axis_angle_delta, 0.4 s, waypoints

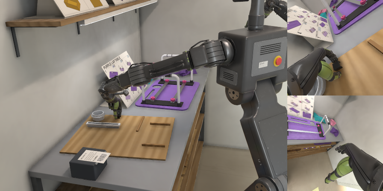R 353 -344 410, -1 0 -100, 100 -1 -1, 96, tips 15 -12 123, 21 106 124, 4 106 125, -13 107 122, -28 104 102. L 546 464 29, 0 0 -100, -78 62 0, 39, tips 15 -20 125, 24 -73 125, 7 -74 125, -10 -40 66, -22 -39 60. Base. Camera -905 1011 742, 83 -41 -36, -46 -89 -5

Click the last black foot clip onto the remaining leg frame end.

right position: 0.0 0.0 0.0; thumb: 0.0 0.0 0.0; index: 0.0 0.0 0.0; ring: 0.0 0.0 0.0
left position: 0.0 0.0 0.0; gripper: 0.8; thumb: 0.0 -1.4 0.0; index: 0.0 1.4 0.0; middle: 0.0 1.4 0.0; ring: 0.0 0.0 -0.1; little: 0.0 0.0 0.0
